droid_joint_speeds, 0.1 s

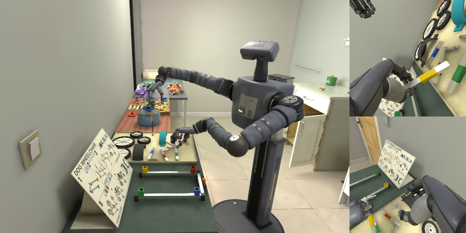R joints 118 82 -103 105 111 -58 26, 509 -331 1127, -4 50 -87, 100 9 0, 41, tips 15 19 124, 21 74 126, 4 75 126, -12 75 122, -27 77 109. L joints 68 2 -97 106 2 -84 57, 479 -150 922, 58 10 -81, -62 70 -36, 9, tips 15 -34 124, 24 -58 126, 6 -59 125, -10 -43 56, -22 -42 51. Torso joints 692. Base. Camera 1028 875 1523, -44 -83 -35, -89 46 1

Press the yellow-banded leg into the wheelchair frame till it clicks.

[0.00, 0.00, 0.00, 0.00, 0.00, 0.00, -0.01, 0.57, 0.000, 0.000, 0.000, 0.000, 0.000, 0.000, 0.000, 0.000, 0.000, 0.000, 0.000, 0.000, 0.000, 0.000, 0.000, 0.23, 0.21, -0.21, -0.01, -0.31, 0.50, -0.25, 1.00, 0.000, 0.000, 0.000, 0.000, 0.000, 0.000, 0.000, 0.000, 0.000, 0.000, 0.000, 0.000, 0.000, 0.000, 0.000, 0.001, 0.000, 0.000, 0.00]
